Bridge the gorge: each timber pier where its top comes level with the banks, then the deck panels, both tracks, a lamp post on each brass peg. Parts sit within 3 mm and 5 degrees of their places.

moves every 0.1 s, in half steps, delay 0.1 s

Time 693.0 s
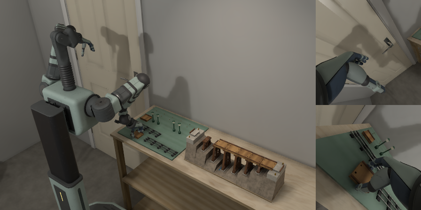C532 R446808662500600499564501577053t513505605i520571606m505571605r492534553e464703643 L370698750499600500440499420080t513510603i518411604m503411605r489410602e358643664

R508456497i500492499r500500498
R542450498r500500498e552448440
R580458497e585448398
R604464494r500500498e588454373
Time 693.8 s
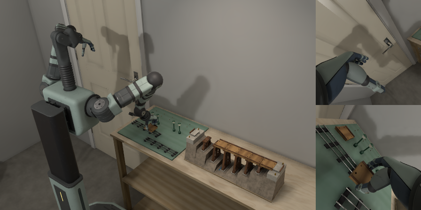C532 R473794661500600499564501576053t512505605i520571605m505571605r492534549e483687611 L371698750499600500440499420080t513510603i518411604m503411605r489410602e358643664

R598458478
R599456474
R599454468r500501499e505494417
R594454463
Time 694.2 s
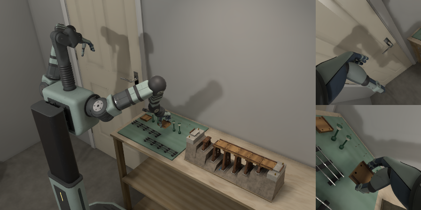C532 R494785657500600500564500577053t513505605i520571605m505571605r492535547e486683591 L370698750499600500440499420080t513510603i518411604m503411605r489410602e358643664

R591454457
R589452454
R584452448
R579450443
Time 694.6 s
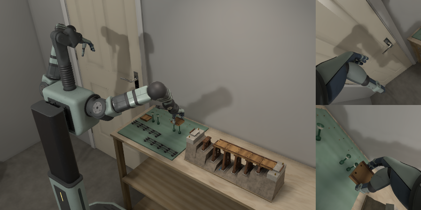C532 R515775648500600500564500577053t513505605i520571605m505571605r492536546e485683575 L370698749499600500440499420080t513510603i518411604m503411605r489410602e358643664

R576450439
R572448434e487504451
R567448428
R562452423
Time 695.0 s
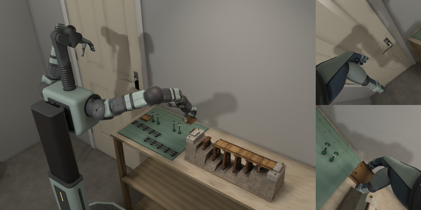C532 R532765635500600500564500577053t513505605i520571605m505571605r492536546e482683563 L370698750499600500440499420080t513510603i518411604m503411605r489410602e358643665

R561460417
R556480411
R554496406e492496489
R549510400e495494497
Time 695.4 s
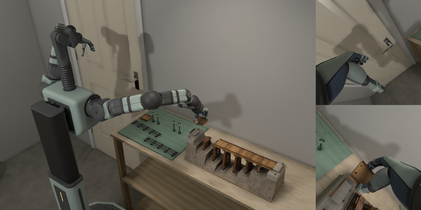C532 R545757617500600500564500577053t513505605i520571605m505571605r492536546e479684556 L370698750499600500440499420080t513510603i518411604m503411605r489410602e358643665

R545518403e500500502
R534528421e507510505
R523534444e512516511
R510530470e512516511
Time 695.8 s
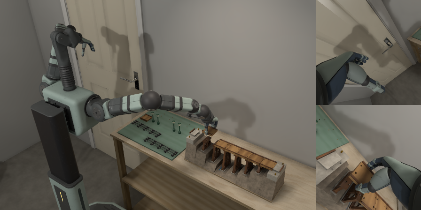C532 R555761598500600500564500577053t513505605i520571605m505571605r492536546e479684555 L370698749499600500440499420080t513510603i518411604m503411605r489410602e358643665

R501522490e510510511
R498510498502502498500e505504507
R496504501e503502504
Re503500506
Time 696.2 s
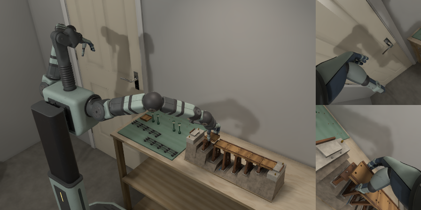C532 R557766594501600500564500576053t513505605i520571605m505571605r492536546e480685557 L370698750499600500440499420080t513510603i518411604m503411605r489410602e357643665

hold
hold
hold
hold
hold
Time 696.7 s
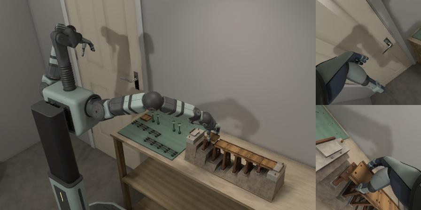C532 R557766594501600500565499576053t513505605i520571605m505571605r492536546e481685557 L370698750499600500440499420080t513510603i518411604m503411605r489410602e358643665

R494496501
hold
R494496501
hold
hold
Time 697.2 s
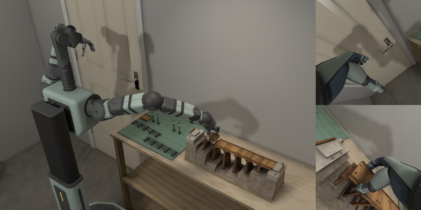C532 R556766594501600500565499576053t513505605i520571605m505571605r492536546e480685557 L370698750499600500440499420080t513510603i518411604m503411605r489410602e358643665

hold
R498496498500498500500
hold
R496498499
hold
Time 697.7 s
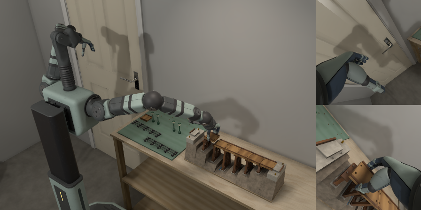C532 R556766594501600500564499577053t513505605i520571605m505571605r492536546e481685557 L370698750499600500440499420080t513510603i518411604m503411605r489410602e358643665

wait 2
R498500498
R498504498500502498500
R496508499e505502509
R496508499e506500511
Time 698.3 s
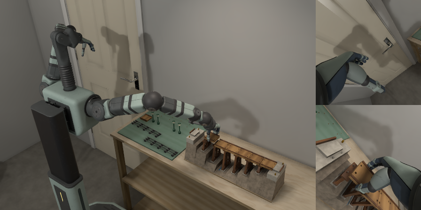C532 R556767594501600500564499576053t513505605i520571605m505571605r492536546e481685557 L370698750499600500440499420080t513510603i518411604m503411605r489410602e358643665

R498508498
R498506498
R497508496
R498508498
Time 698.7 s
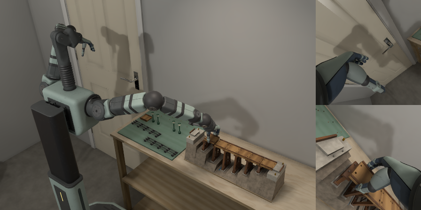C532 R556769594501600500565499576053t513505605i520571605m505571605r492536546e481686559 L370698750499600500440499420080t513510603i518411604m503411605r489410602e358643665

R496510499
R496508499
R496504499
hold
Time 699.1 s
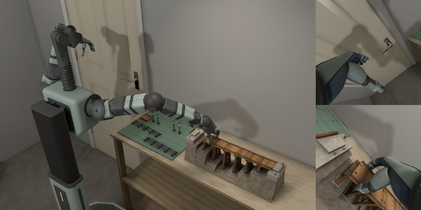C532 R556772594502600500565499576053t513505605i520571605m505571605r492536546e482687558 L370698750499600500440499420080t513510603i518411604m503411605r489410602e358643665

hold
Rt502515499
Rt501507500i500497500m500496499
Rt499500500i500501500m500500501
Rt500499500m500501500
Ri500501500m500501500
Rt500499500i500501500
Rt500499500i500502500m500501500
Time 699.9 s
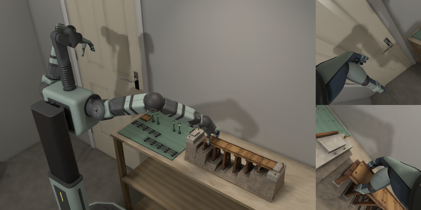C532 R556772594501600500565499576056t513503605i520572605m505572606r492536546e482687558 L370698750499600500440499420080t513510603i518411604m503411605r489410602e358643665

Rt500495500i500506500m500506500r500500501
Rt500493500i500508500m500510500r500499504
Ri500507500m500508500
Rt500498500r500499504
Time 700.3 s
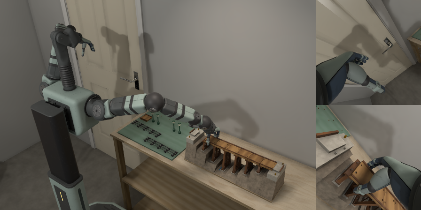C532 R556772594501600500565499576069t513497605i520579606m505580606r492535549e482687558 L370698750499600500440499420080t513510603i518411604m503411605r489410602e358643665

Rr500499505
Rt500501500
R496482503r500499504
R495460505e494472515
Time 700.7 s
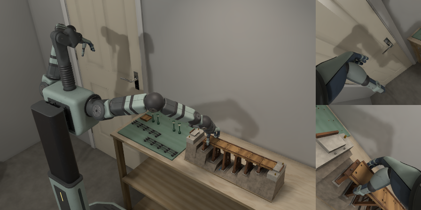C532 R556772594501600500565499576072t513497605i520582605m506582606r492534554e482687558 L370698750499600500440499420080t513510603i518411604m503411605r489410602e358643665

R479448527e490450532
R459452556e485440540
R444468580
R438488591
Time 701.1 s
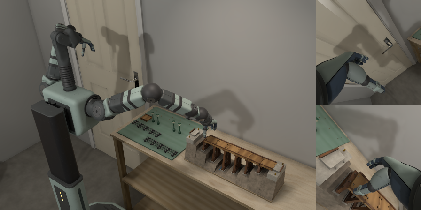C532 R551763602502600500565499576072t513497605i520582605m505582606r492534556e480678564 L370698749499600500440499420080t513510603i518411604m503411605r489410602e357643665

R436502594
R436510592
R436514590
R433520588
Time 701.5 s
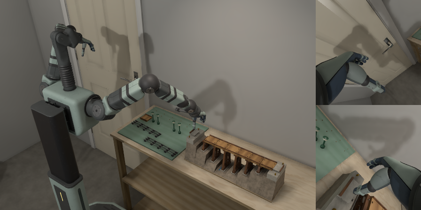C532 R539764622501600500565499576072t513497605i520582605m505582606r492534556e478670572 L370698750499600500440499420080t513510603i518411604m503411605r489410602e358643665

R433522586
R433524586500498500500
R433526584e506506560
R429528584
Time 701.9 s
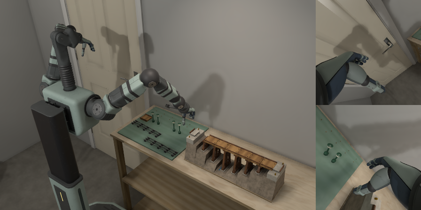C532 R525769641501600500564499577072t513497605i520582605m505582606r492534556e478669584 L370698750499600500440499420080t513510603i518411604m503411605r489410602e358643664

R431526582
R429524582
R426524581
R424524579500500502500
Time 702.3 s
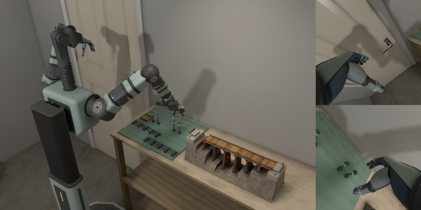C532 R511776659501600500564500577072t513497605i520582605m505582606r492534556e478670599 L370698750499600500440499420080t513510603i518411604m503411605r489410602e358643664

R424524579
R424522579
R424520577
R422520575
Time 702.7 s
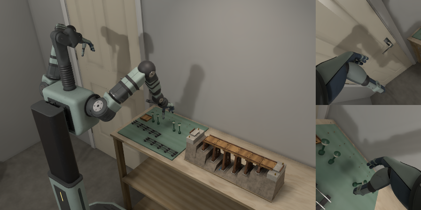C532 R495781676500600500564500577072t513497605i520582605m505582606r492534556e473673616 L370698750499600500440499420080t513510603i518411604m503411605r489410602e358643664

R419522574
R419520574
R417520572
R415520570
